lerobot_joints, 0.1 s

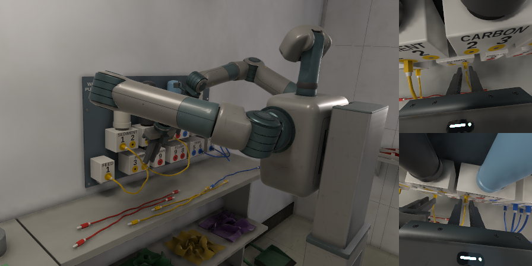R joints 111 17 -102 107 -98 78 -89, 631 1 243, 42 1 -91, 1 -100 0, 21. L joints 105 36 -112 119 -112 70 -92, 629 151 143, 43 -1 -90, -1 -100 1, 21. Torso joints 725. Camera -341 969 590, 63 -74 -25, -75 -66 6
{"right_j1.pos": 111.3, "right_j2.pos": 16.7, "right_j3.pos": -102.4, "right_j4.pos": 107.0, "right_j5.pos": -97.5, "right_j6.pos": 77.6, "right_j7.pos": -89.1, "right_grip.pos": 16, "left_j1.pos": 105.3, "left_j2.pos": 35.8, "left_j3.pos": -111.8, "left_j4.pos": 119.1, "left_j5.pos": -112.0, "left_j6.pos": 69.8, "left_j7.pos": -91.6, "left_grip.pos": 16, "t1.pos": 725.0}

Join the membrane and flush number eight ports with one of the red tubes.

{"right_j1.pos": 113.4, "right_j2.pos": 14.7, "right_j3.pos": -101.4, "right_j4.pos": 108.9, "right_j5.pos": -95.1, "right_j6.pos": 80.9, "right_j7.pos": -81.3, "right_grip.pos": 16, "left_j1.pos": 111.5, "left_j2.pos": 38.0, "left_j3.pos": -110.6, "left_j4.pos": 123.0, "left_j5.pos": -106.0, "left_j6.pos": 74.3, "left_j7.pos": -88.4, "left_grip.pos": 16, "t1.pos": 725.6}
